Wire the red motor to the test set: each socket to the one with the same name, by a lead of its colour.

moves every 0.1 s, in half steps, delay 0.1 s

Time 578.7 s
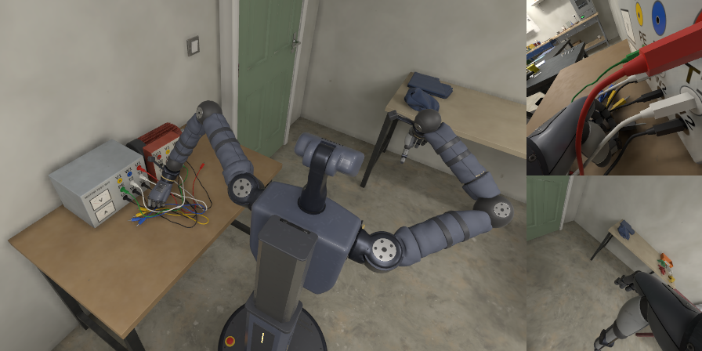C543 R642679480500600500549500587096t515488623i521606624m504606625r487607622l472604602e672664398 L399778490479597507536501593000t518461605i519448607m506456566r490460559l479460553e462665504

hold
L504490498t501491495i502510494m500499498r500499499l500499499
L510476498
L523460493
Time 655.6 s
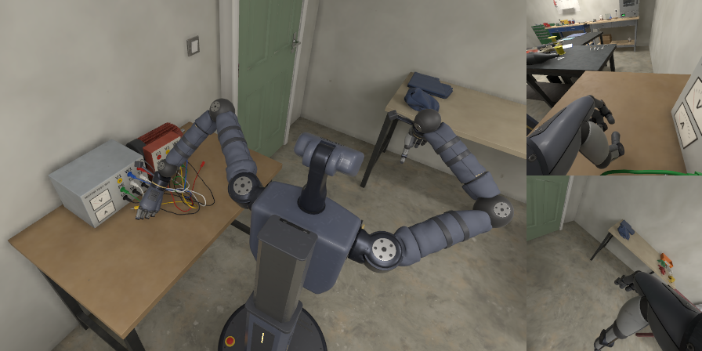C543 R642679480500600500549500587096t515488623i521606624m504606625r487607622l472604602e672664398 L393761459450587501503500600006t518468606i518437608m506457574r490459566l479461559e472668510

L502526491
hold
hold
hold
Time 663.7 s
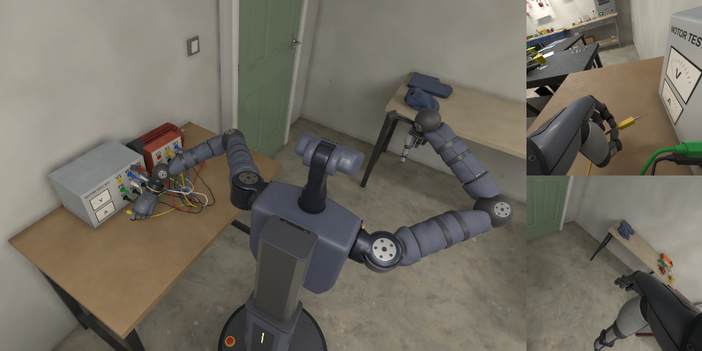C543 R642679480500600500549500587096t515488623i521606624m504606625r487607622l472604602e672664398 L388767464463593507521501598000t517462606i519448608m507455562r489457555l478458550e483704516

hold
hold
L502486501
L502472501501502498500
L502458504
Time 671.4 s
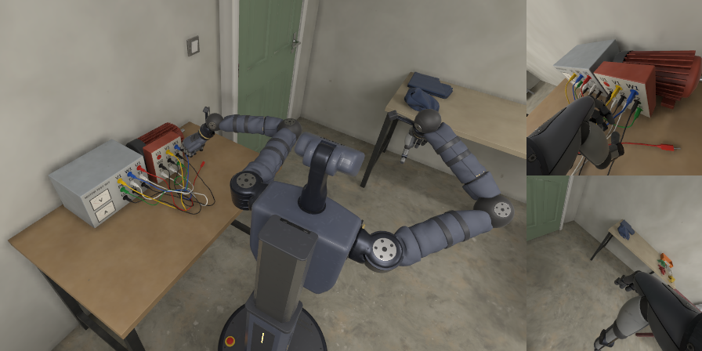C543 R642679480500600500549500587096t515488623i521606624m504606625r487607622l472604602e672664398 L440739541498597524597496524006t518468606i518438607m507457574r490460566l479461559e540678506

L539548567501524506500e493470497
L515578545500516503500e470484512
L492598522502510501500e453496524
L478600505502508501500e446510529
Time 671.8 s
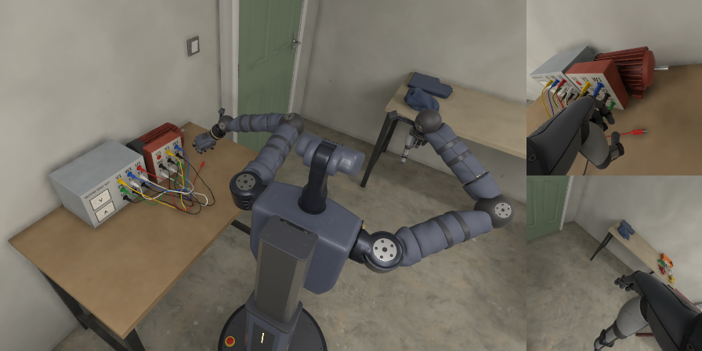C543 R643679480500600500549500587096t515488623i521606624m504606625r487607622l472604602e672664398 L447749553498597524599500510006t518468606i518438607m507457574r490460566l479461559e538674507

L471586492e447516527
L470568483
L477548484
L483532489
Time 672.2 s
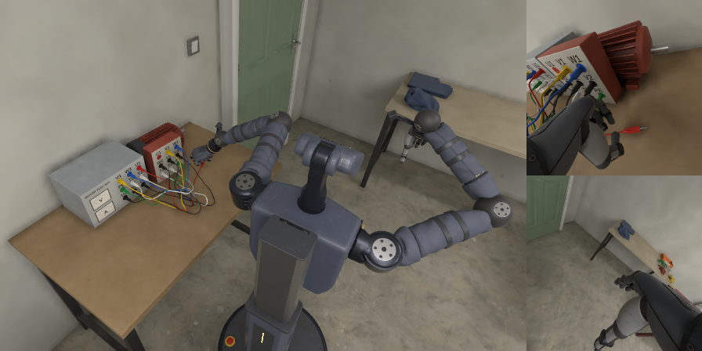C543 R642679480500600500549500587096t515488623i521606624m504606625r487607622l472604602e672664398 L441769552498597524600500506006t518468606i518438607m507457574r490460566l479461559e525677513

L491516495
hold
hold
hold
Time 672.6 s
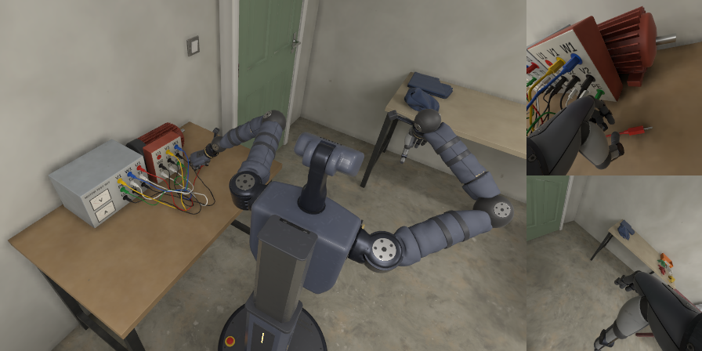C543 R642679480500600500549500587096t515488623i521606624m504606625r487607622l472604602e672664398 L439772551498597524600500506006t518468606i518438607m507457574r490460566l479461559e522677514

hold
L501508506497502500500
L503516515497506500500
L503526518497508500500
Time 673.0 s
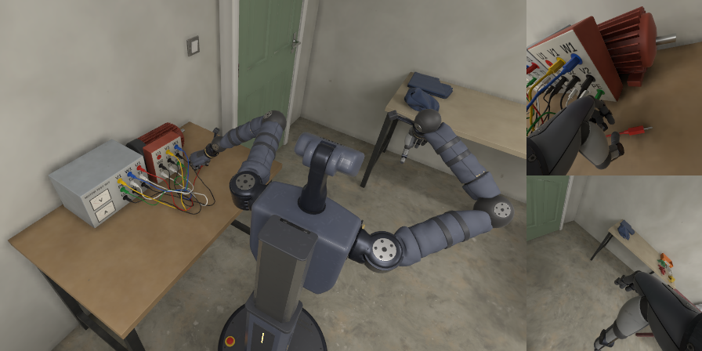C543 R642679480500600500549500587096t515488623i521606624m504606625r487607622l472604602e672664398 L439772552498597524600500506006t518468606i518438607m507457574r490460566l479461559e523679514

L502530517
L500526510498502499500
L502520504
hold
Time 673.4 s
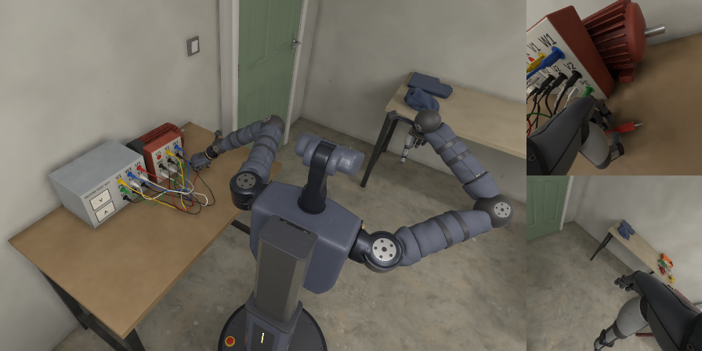C543 R642679480500600500549500587096t515488623i521606624m504606625r487607622l472604602e672664398 L440778555499598522600500502006t518468606i518438607m507457574r490460566l479461559e522684515

L501504498
hold
Lt500500501
Lt500496501i500504501
hold
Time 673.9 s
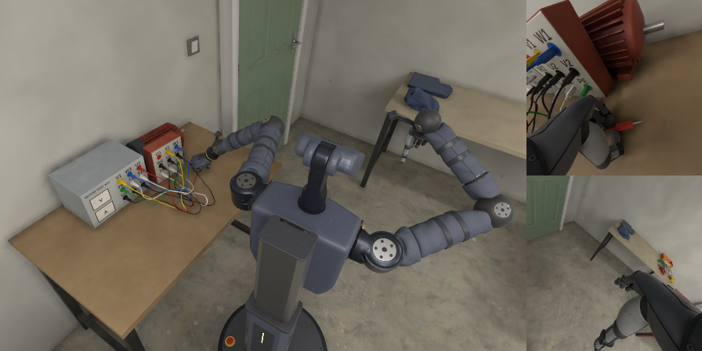C543 R642679480500600500549500587096t515488623i521606624m504606625r487607622l472604602e672664398 L440779555500598522600500502006t518468606i518438607m507457574r490460566l479461559e521684515

Lt500496500i501505500
Li501505500
Li501505500
Lt499498500i500505500
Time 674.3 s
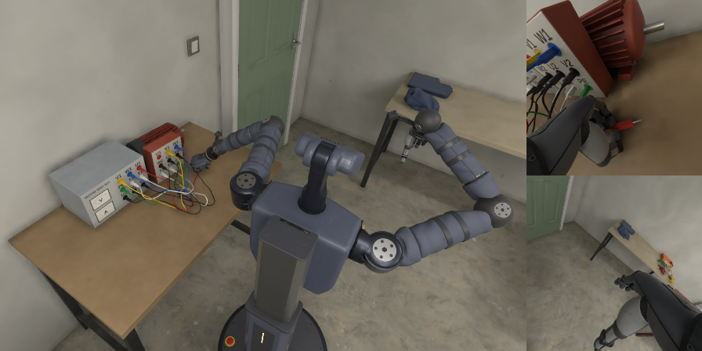C543 R642679480500600500549500587096t515488623i521606624m504606625r487607622l472604602e672664398 L440779555500598522600500502000t518464606i519444608m507457574r490460566l479461559e521684515

Lt500499498i500503498m500500499
Lt501488493i502512492m500500497r500500498l500500498
Lt502480488i504518487r500500497
Lt502484491i503515490m500500497r500500497l501500497
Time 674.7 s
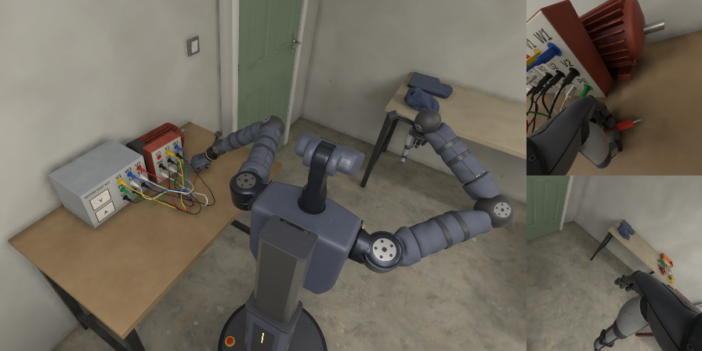C543 R642679480500600500549500587096t515488623i521606624m504606625r487607622l472604602e672664398 L440779555500598522600500502000t518463605i520447607m507457572r490460565l479461558e521685515

L500498500t502489494i502511494m500500497r500500497
L500486500t501492496i501509496m500500497r500500497l501499498
L500470500i502509495m500500497r500500497l500500498
L504452498t502491495i501510494m500500497r500500497l500500498
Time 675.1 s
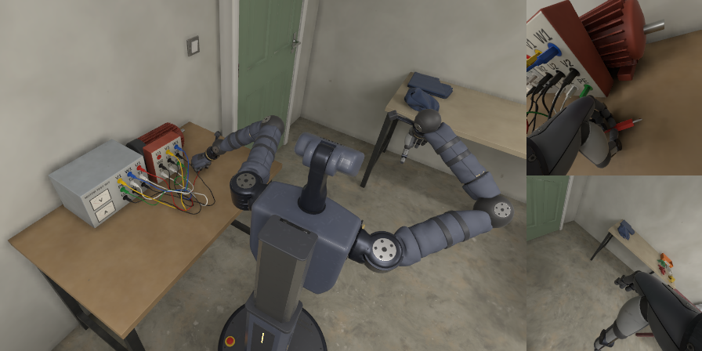C543 R642679480500600500549500587096t515488623i521606624m504606625r487607622l472604602e672664398 L440778555500598522600500502000t517462605i520447607m507457569r490460562l479460556e522684515

L508438496500496500500
L512420492501486498500t502490495m500500497r500499497l500499498
L517410488501478496500
L516410480501474493500t502489494i502511493m500499498l500499498
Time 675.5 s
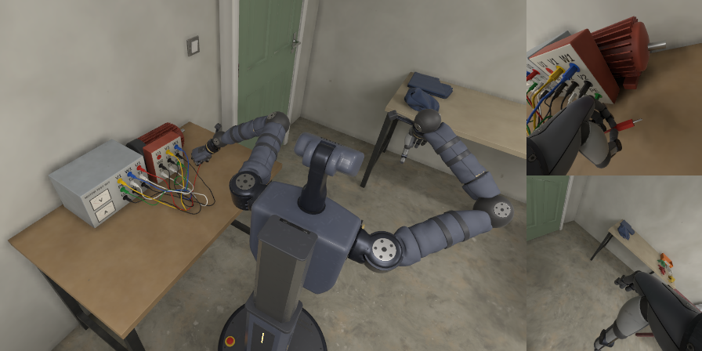C543 R642679480500600500549500587096t515488623i521606624m504606625r487607622l472604602e672664398 L442763554499597523600499509000t517462605i519447607m507457565r490460558l479460553e530677511

L512416476501470493500t503487493i503513492m500499498r500499499
L504428473501466493500t503485491i503515490l500499499
L499440469501464493500t503483489i503517488m500499499r500499499
L490450461501464493500t503480488i504518487r499499499e505496497
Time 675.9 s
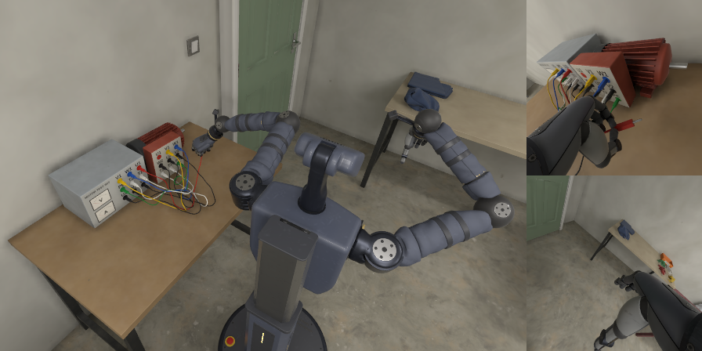C543 R642679480500600500549500587096t515488623i521606624m504606625r487607622l472604602e672664398 L444746548499597523595493531000t517462605i519448607m507456563r490459557l478459551e536673507

L482460455501464493500t504478486i505520485r499499499
L475472452501464493500t504480487i504518486r500498499
L472482452502464491500t503484491i503515490m500500499l500499499
L468490451502464491500t502488494i502512493m500499498r500499499
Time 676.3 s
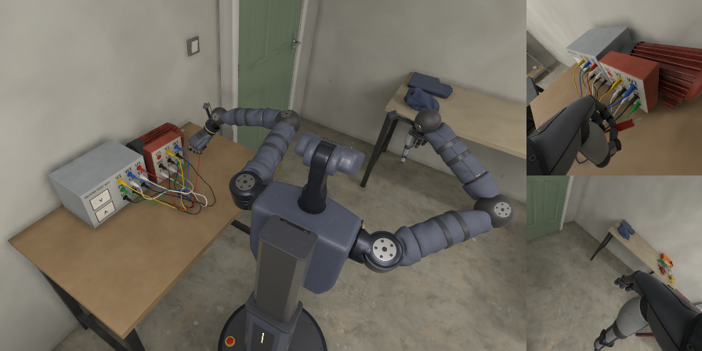C543 R642679480500600500549500587096t515488623i521606624m504606625r487607622l472604602e672664398 L441739540498597524584489552000t517462606i519448607m507455563r490457556l478458551e535672508

L466496450501464493500t502490495i502510494m500500499
L464500448501464493500
L463500447501464493500i502511493m500500501
L458506438501468493500
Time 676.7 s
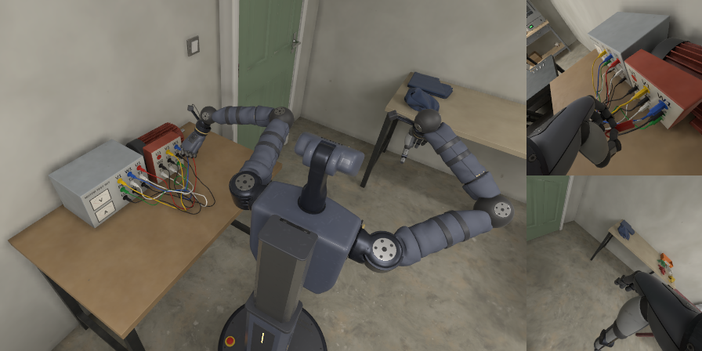C543 R642679480500600500549500587096t515488623i521606624m504606625r487607622l472604602e672664398 L434737529497597525567484573000t516462606i519448608m507455561r490457555l478457550e528671510

L453512434501472493500
L458522443501480496500
L468528457500488497500
L481526472
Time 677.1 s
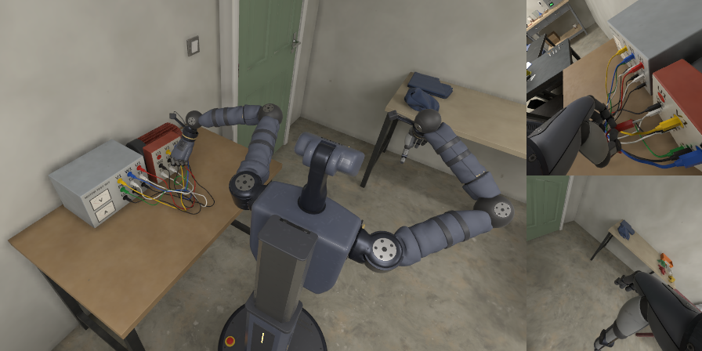C543 R642679480500600500549500587096t515488623i521606624m504606625r487607622l472604602e672664398 L424741515496597525548480585000t516462606i519448608m507454562r490457555l478457550e515671514

L490518484500498500500
L495508493
hold
L500500500
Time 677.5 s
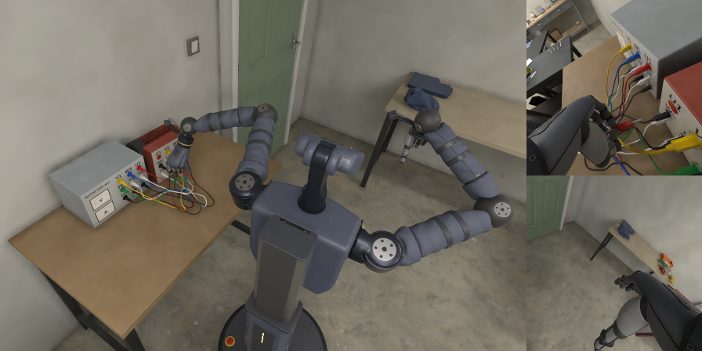C543 R642679480500600500549500587096t515488623i521606624m504606625r487607622l472604602e672664398 L421744512496597525547480586000t516462606i519448608m507454562r490457555l478457550e513671515

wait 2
L499500502498500499500
L496500502497500495500
L492500504495498491500
L491500505493498489500
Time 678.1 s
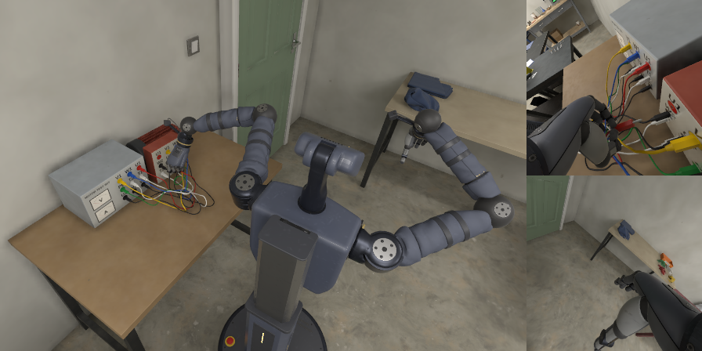C543 R642679480500600500549500587096t515488623i521606624m504606625r487607622l472604602e672664398 L421744513498597523547480586000t516462606i519448608m507454562r490457555l478457550e512672515

L491500505493500489500
L492500504495500491500
L495498503498500493500
L496498502498500496500
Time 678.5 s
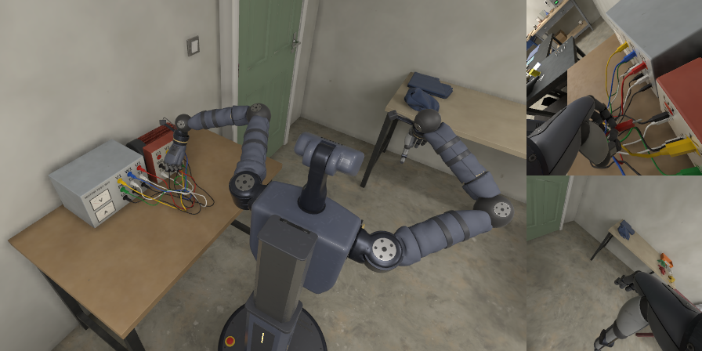C543 R642679480500600500549500587096t515488623i521606624m504606625r487607622l472604602e672664398 L419744514506598519544481588000t516462606i519448608m507454562r490457555l478457550e506672516

L499500502
hold
hold
hold
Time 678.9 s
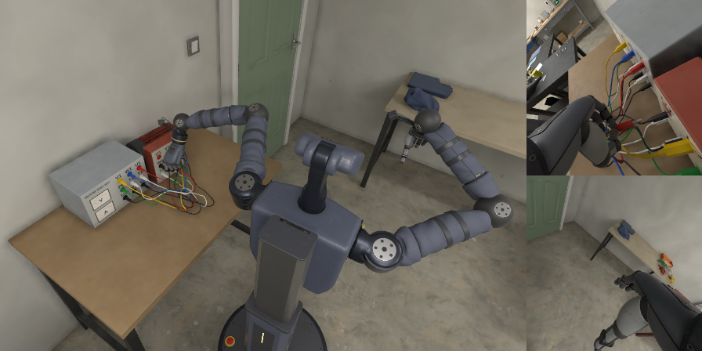C543 R642679480500600500549500587096t515488623i521606624m504606625r487607622l472604602e672664398 L419744514507598518544481588000t516462606i519448608m507454562r490457555l478457550e505672516

L489498507
L479498514
L472500519
L470500522
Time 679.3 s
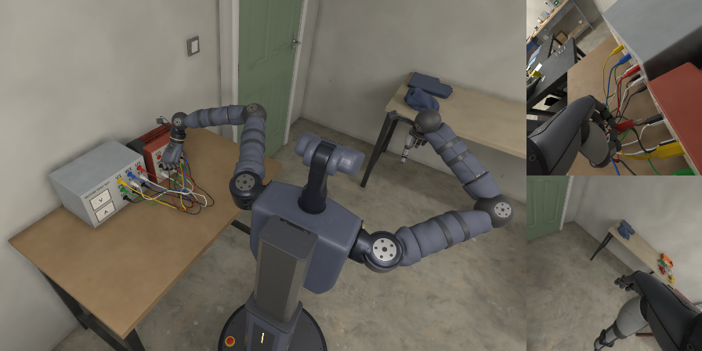C543 R642679480500600500549500587096t515488623i521606624m504606625r487607622l472604602e672664398 L417744516507598518544481588000t516462606i519448608m507454562r490457555l478457550e503673516

L471500520
L475498516
L483498512
L487500510
